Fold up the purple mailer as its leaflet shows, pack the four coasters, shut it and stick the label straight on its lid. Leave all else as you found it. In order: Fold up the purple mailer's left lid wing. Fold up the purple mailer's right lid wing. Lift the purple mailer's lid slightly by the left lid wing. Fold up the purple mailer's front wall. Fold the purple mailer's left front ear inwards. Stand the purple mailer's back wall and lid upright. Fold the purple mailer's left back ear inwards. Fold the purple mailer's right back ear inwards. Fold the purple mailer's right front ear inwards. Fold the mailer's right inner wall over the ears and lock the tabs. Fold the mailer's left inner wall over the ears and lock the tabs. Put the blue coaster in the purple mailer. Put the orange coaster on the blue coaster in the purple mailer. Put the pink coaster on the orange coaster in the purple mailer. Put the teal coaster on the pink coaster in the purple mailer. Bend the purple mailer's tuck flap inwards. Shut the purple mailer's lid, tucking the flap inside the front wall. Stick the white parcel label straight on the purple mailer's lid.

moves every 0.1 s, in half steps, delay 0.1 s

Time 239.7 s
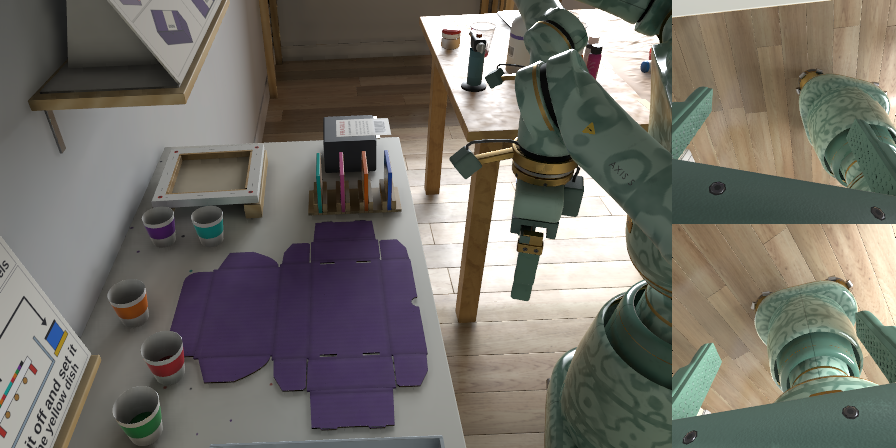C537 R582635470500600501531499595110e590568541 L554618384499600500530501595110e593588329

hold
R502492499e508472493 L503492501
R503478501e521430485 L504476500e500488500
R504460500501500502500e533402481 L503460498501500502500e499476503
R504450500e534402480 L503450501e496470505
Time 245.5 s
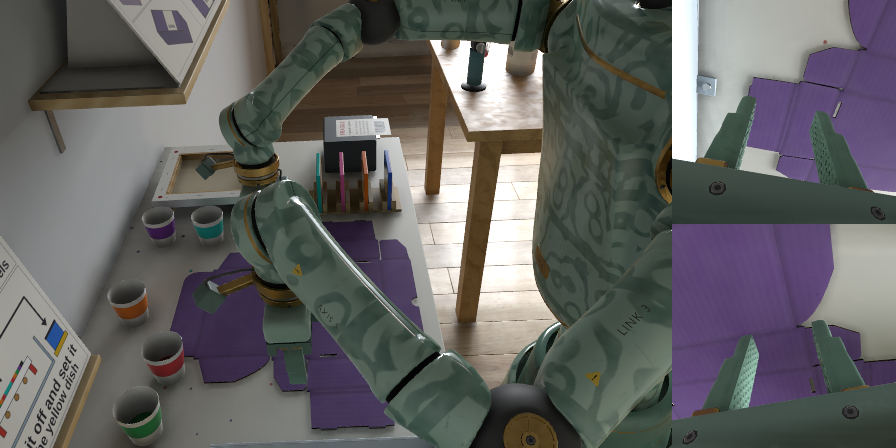C537 R467652439501600491498509600045e514577491 L484639367501600506498494600045e533608319

R459518494 L433548556e475530591
L422550549502500503500e475516596
L412548531
R501496497 L409546512
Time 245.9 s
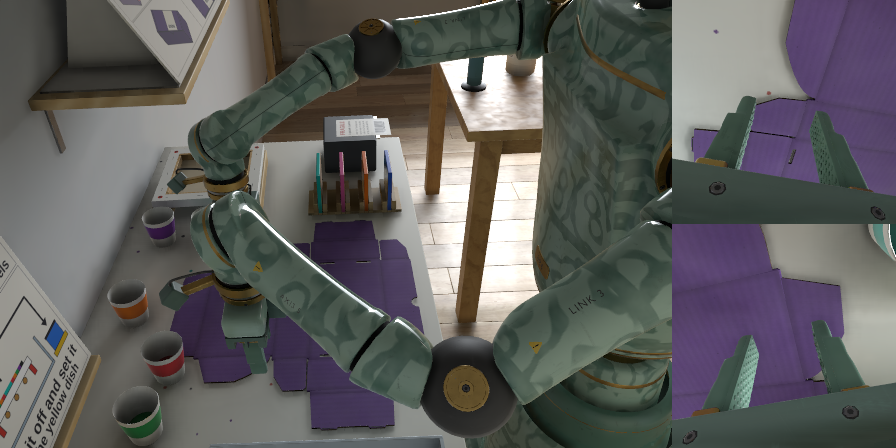C537 R454658439501600491498509600045e514584480 L470650379501600508499492600045e527613339

L440530501
L476510498
hold
hold
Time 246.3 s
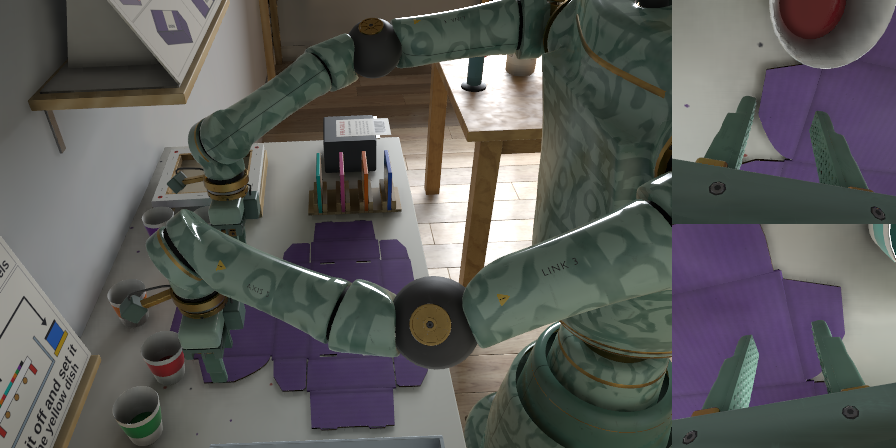C537 R454658438500600491498509600045e514584479 L455658383501600509499491600045e522608352

hold
hold
R499502510 L499510498
R497504518 L499520498
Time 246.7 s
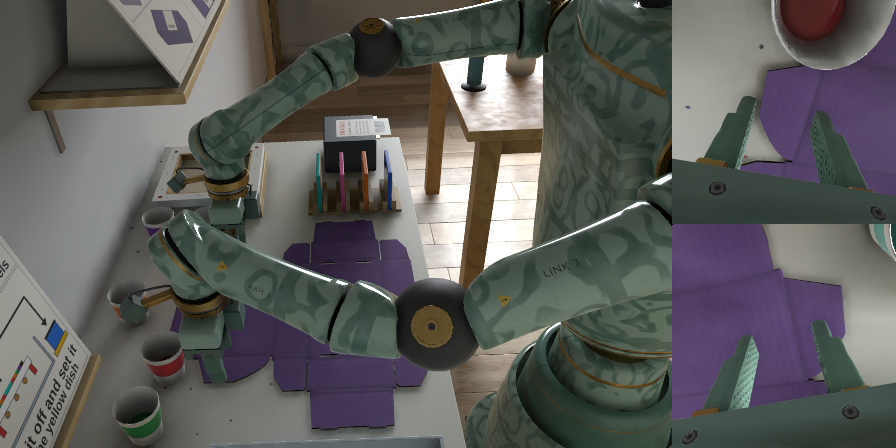C537 R454658438500600491498509600045e514584479 L455658383500600509499491600045e522608352

R497506515 L497524499
R499508505 L500522500
R502514499
R502520499 L502504499
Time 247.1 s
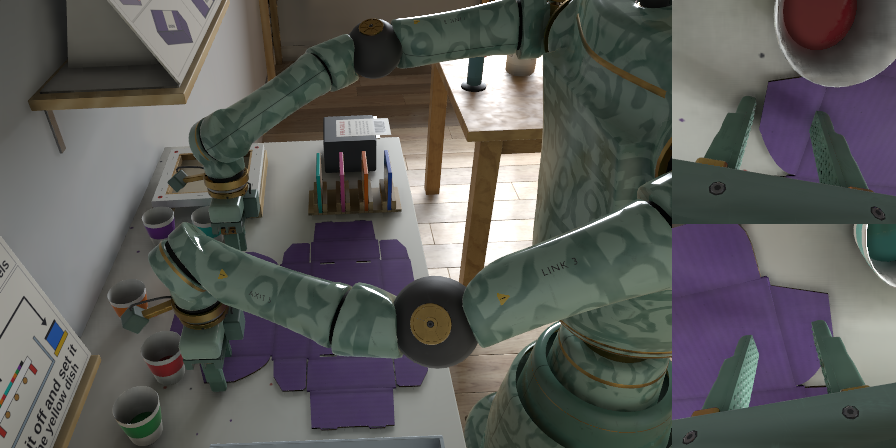C537 R453659441500600491498509600045e514585481 L454663382500600509499491600045e522609353

R500522500
R500520500
R502512499
hold
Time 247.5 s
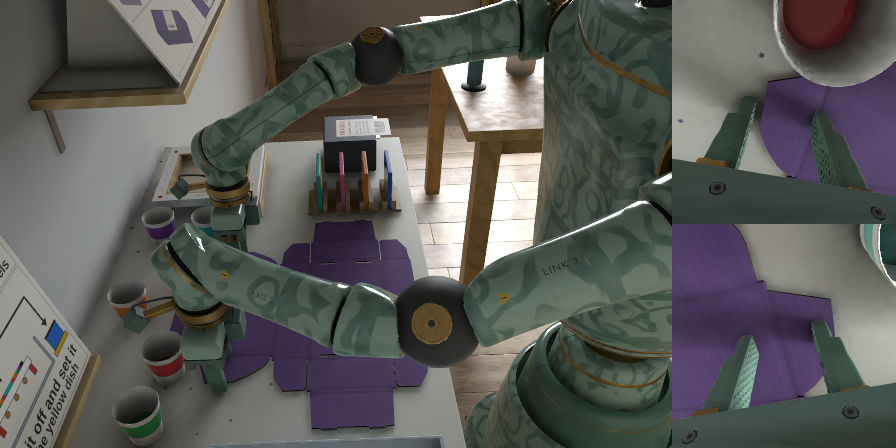C537 R453663441500600491498509600045e514588479 L454663382500600508499492600045e522609353

R502512499 L500504500
hold
hold
R502514499 L500504507
R502516499 L499504514
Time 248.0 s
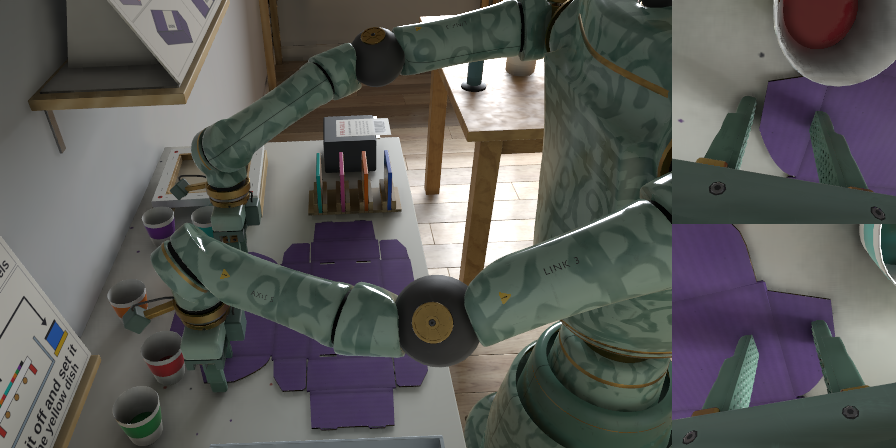C537 R453663441500600492498508600045e514588479 L454663382500600508499492600045e522609354

L501504521
L501504521
L499502514
L499500514
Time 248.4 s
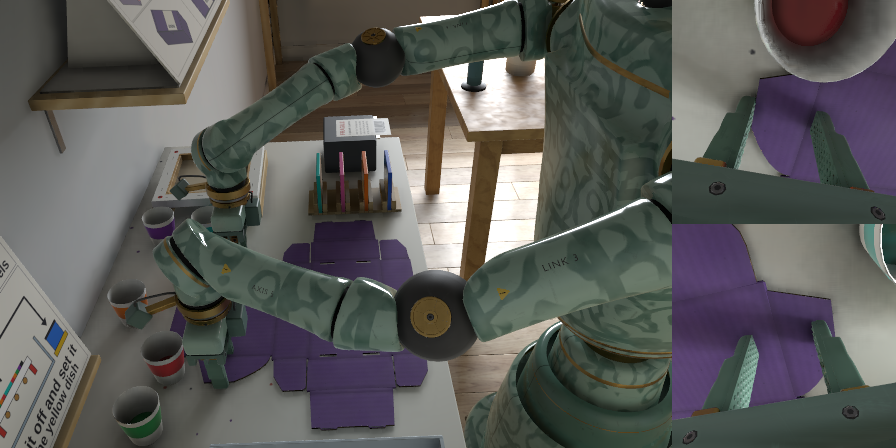C537 R453663441500600492498508600045e514588478 L455663384500600507499492600046e522609355

L499492514
L499482517
L499472522
L499468526
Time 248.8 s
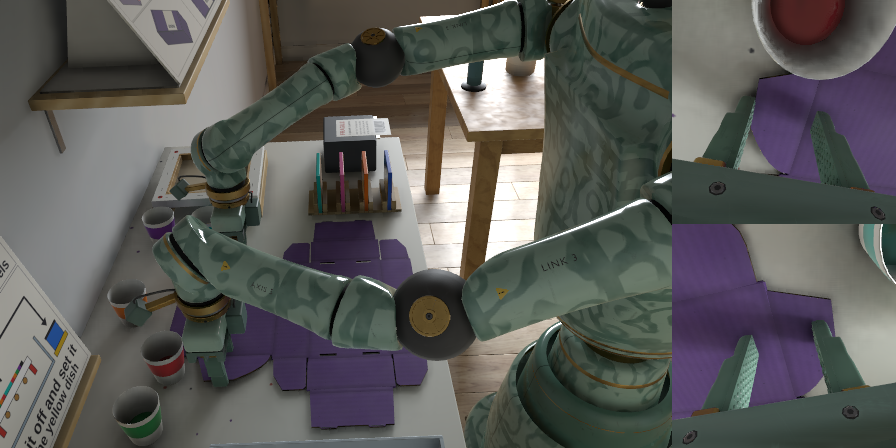C537 R453663441500600493498507600046e514588478 L454662384500600507498493600047e522608356

L500470535507500500500
R502516496 L499474542512500500500
L499482549521502499500
L498494552528502500500
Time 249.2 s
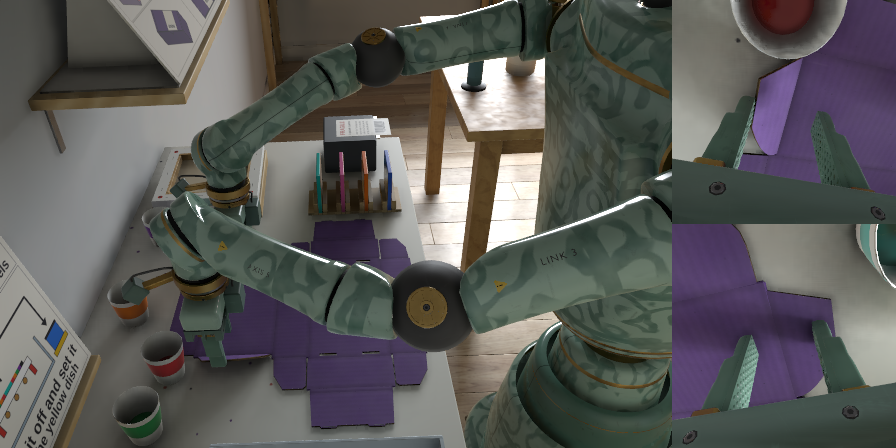C537 R453663441499600493498507600046e514588478 L454655388500600509498491600047e521606357

L498510552533500501500
R501516495496500498500 L500526547532500500500
R502516496 L500540535528502500500
L500548519521500499500
